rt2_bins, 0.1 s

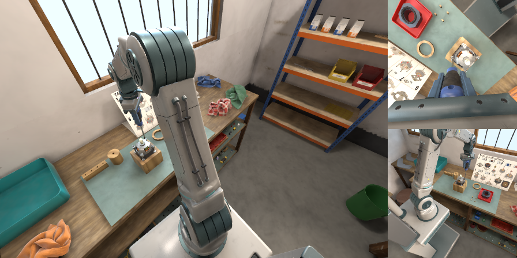R 549 -39 293, -1 0 -100, -79 61 0, 31. Base. Camera -15 100 780, 53 -43 -73, -63 -77 0

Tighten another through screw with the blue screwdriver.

0 128 128 128 128 128 86 206 128 128 128
